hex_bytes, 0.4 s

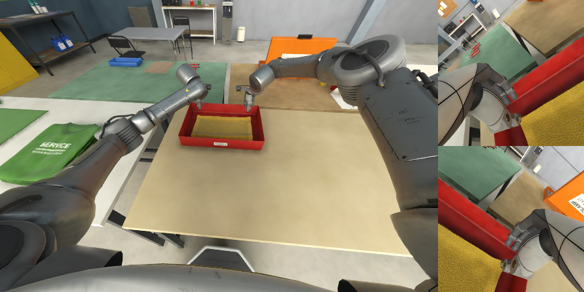R 157 469 690, 0 100 -1, 6 1 100, 25, tips 15 30 134, 24 71 135, 6 72 135, -11 72 132. L -104 469 713, 0 100 0, -8 0 -100, 26, tips 15 -30 134, 25 -72 135, 6 -72 135, -11 -72 131. Base. Head 6 49. Camera 575, 0 76 66, 100 0 0

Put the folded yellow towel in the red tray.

7D56FB6A77CE80481C9737E777F8018008868008008798008008798017C98FA6A68187FE8009577E98898018007798008007798007FF779800800800800800800
